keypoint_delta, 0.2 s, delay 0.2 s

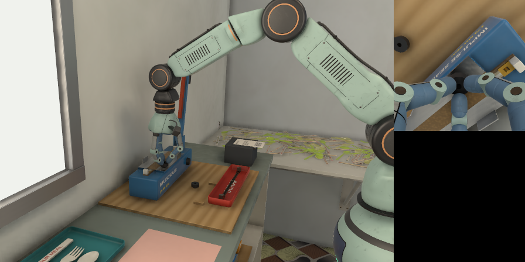R -90 347 920, -1 100 2, -100 -2 5, 11, tips 0 -13 144, 13 7 145, -12 7 145. Base. Camera 456, 1 27 96, 100 -3 0

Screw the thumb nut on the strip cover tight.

R500504499483500489518500514t500513493i481489487m520489486 B500500500
